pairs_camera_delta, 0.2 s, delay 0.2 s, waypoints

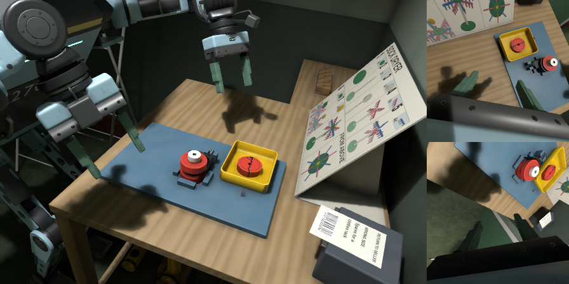R -156 24 484, 36 80 48, 81 -52 25, 68. L 53 -146 758, 20 95 23, -79 30 -54, 83. Camera 1317, 10 -80 -59

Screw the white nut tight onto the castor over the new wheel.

done
